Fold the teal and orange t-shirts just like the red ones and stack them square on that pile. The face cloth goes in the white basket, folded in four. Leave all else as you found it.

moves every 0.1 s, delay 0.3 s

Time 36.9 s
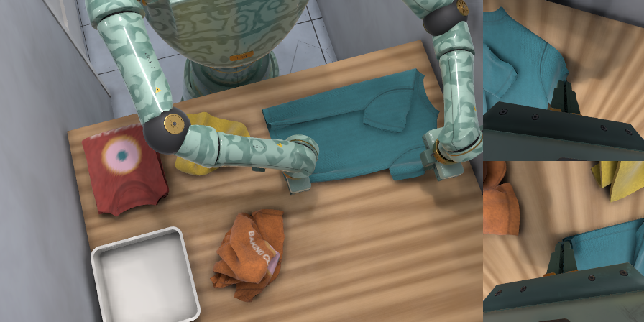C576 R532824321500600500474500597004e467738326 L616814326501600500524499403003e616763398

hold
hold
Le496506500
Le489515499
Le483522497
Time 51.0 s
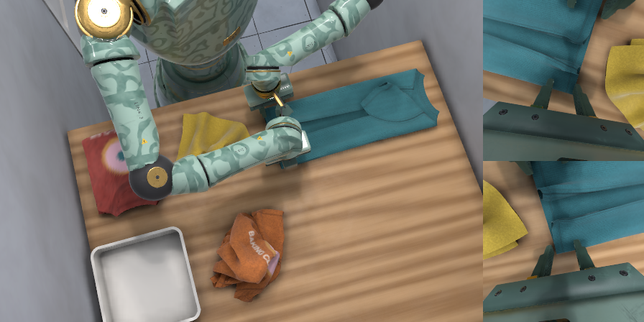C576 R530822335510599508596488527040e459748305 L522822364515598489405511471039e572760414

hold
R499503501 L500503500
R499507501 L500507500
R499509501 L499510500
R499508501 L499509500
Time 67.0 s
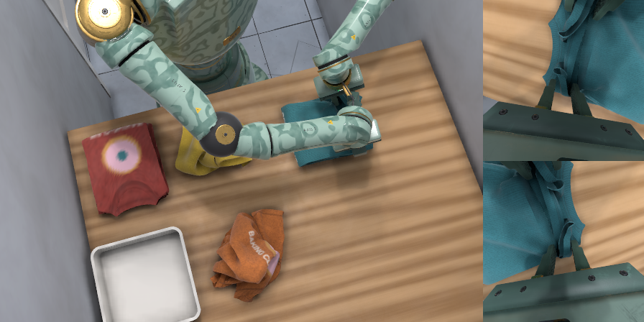C576 R576822343524596512594474520031e492753328 L569821372528596495406527478030e588758437

R517499505500500499500 L518499505500500498500
R517499505500500498500 L517499505500500498500
R516499504500500497500 L515499505500500498500
R513496504 L513497504500500498500
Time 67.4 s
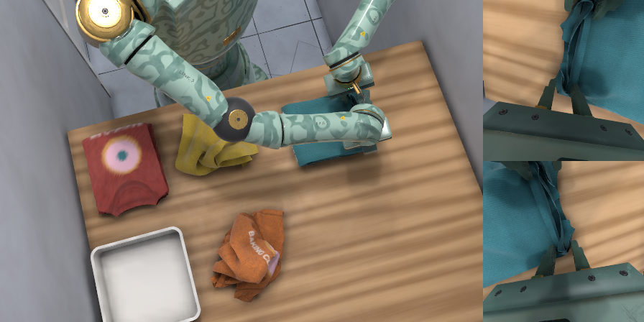C576 R582823345524596512595474520031e498752335 L576822374529596495406528478030e589757441

R509486503500500498500 L510486503500500498500
R507476502500500498500 L507475502501500498500
R504473501 L503473501
R502476501501500499500 L502477500
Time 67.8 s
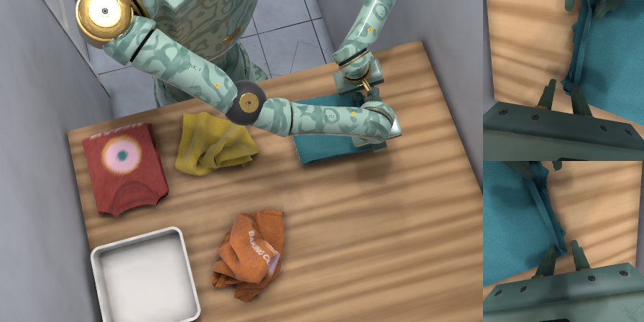C576 R588822346526596512594472520031e503751344 L581821375531595495407530478030e591756444

R501486501 L501486501
hold
R500499501 L500499500500500499500
hold
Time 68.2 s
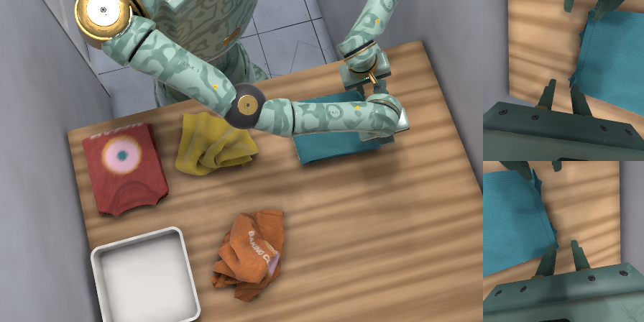C576 R590812347528595513593470520030e503746340 L584812376533594496407531479030e593751444

hold
hold
hold
hold
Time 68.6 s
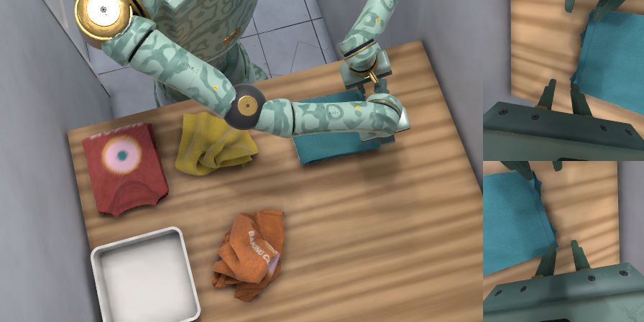C576 R590811347528595513593469520030e503746340 L584810376534594496408532478030e594750444

R499499501
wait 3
R490499497499500500503
R478499494498501501508
R462500492497501501500
R453501493497501502506
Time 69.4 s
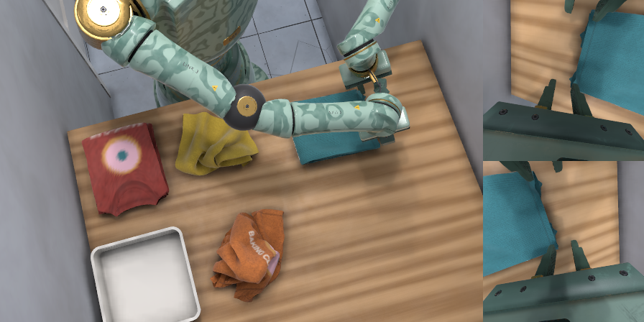C576 R590811347528595513593469520030e503746340 L584810376534594496408532478030e594750444

R448502496497501502500
R449503498497500502500
R450505502498500503500
R451508506499500504505
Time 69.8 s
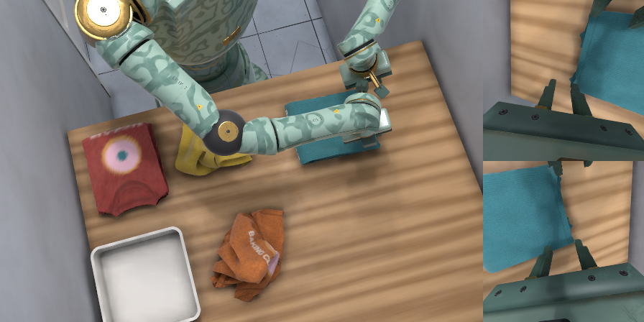C576 R577811345527596509594471520044e492747325 L584810376534594496408532478030e594750444

R452512511500500504500
R453516515500500504500
R461515515499500503500
R472512512499500503500
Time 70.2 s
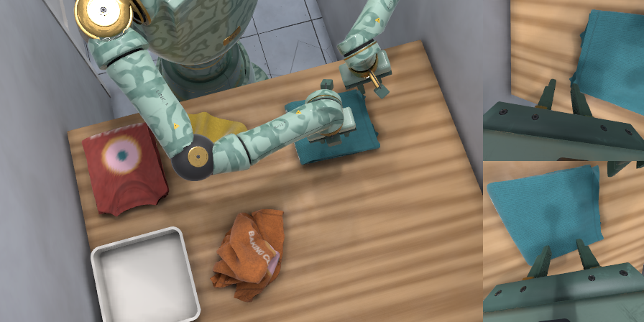C576 R557813346525597505595474520049e478748314 L584810376534594496408532478030e594750444

R485507507500500502500
hold
R499500501
hold
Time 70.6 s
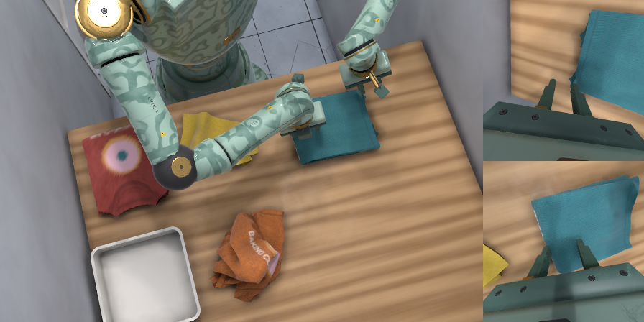C576 R541819351521598504595478520049e469751310 L584810376534594496408532478030e594750444

hold
R500503500
R499506500
R499509500
R498509500
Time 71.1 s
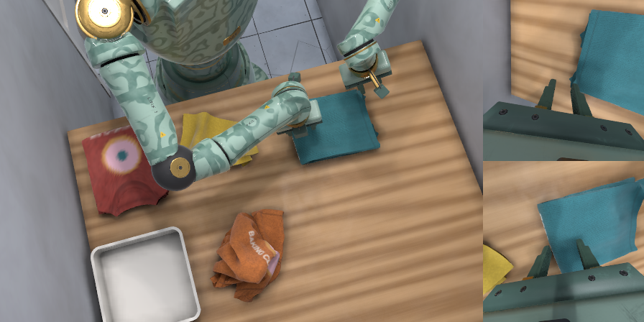C576 R540820352520598505596479520049e469752310 L584810376534594496408532478030e594750444

R499508500
R499507500
hold
R499502500
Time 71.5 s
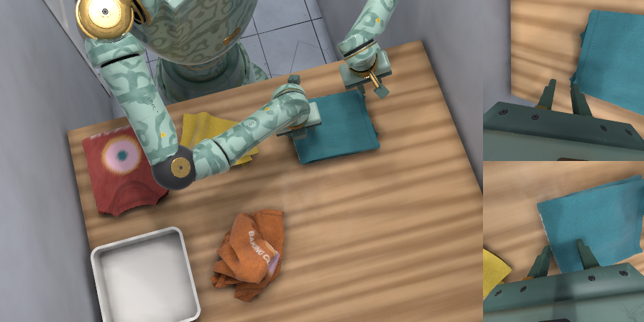C576 R540823352520598505596479520049e469753311 L584810376534594496408532478030e594750444

R500500500
hold
hold
hold
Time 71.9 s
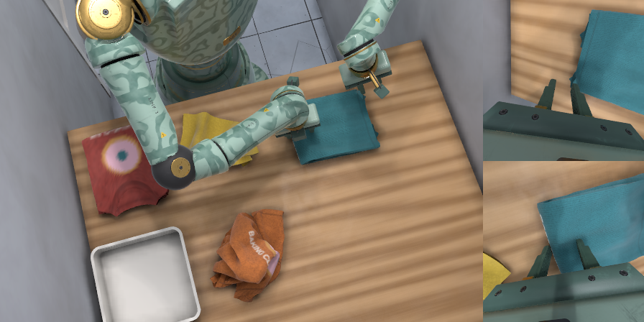C576 R539825352520598505596479520050e468755311 L584810376534594496408532478030e594750444

R500501500
R500502500
R500503501
R500503501
R500503501
R501502500
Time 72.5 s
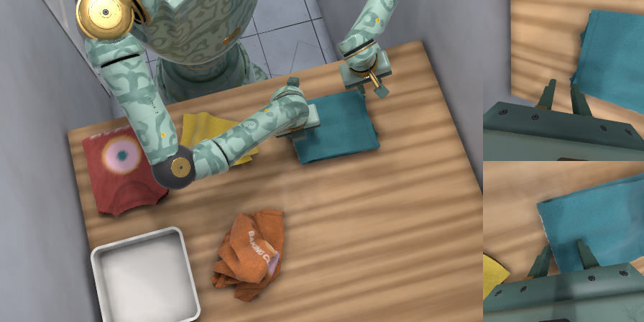C576 R540825352520598505596479520050e468755312 L584810376534594496408532478030e594750444

R501502500
R501503500500500500493
R502503500
R503502501500500500493
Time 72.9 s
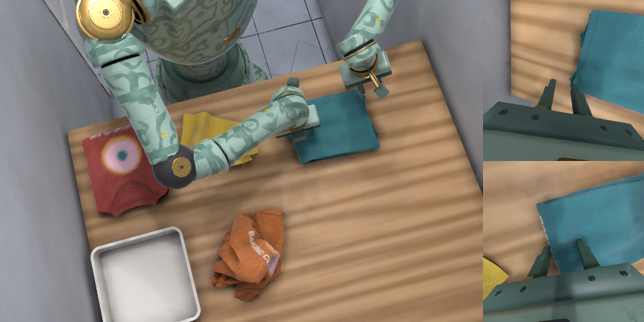C576 R540827352520598505596479520050e469756312 L584810376534594496408532478030e594750444

R503501501
R503501501500500499494
R503501501
R502501501500500500493
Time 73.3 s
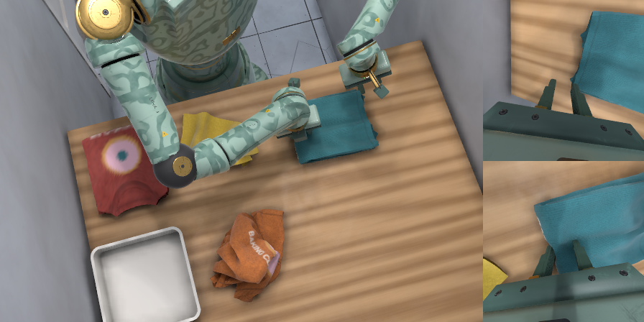C576 R540827352520598505596480520036e469756313 L584810376534594496408532478030e594750444

R502502501
R502502500500500500493
R502502501
R502502501500500500492
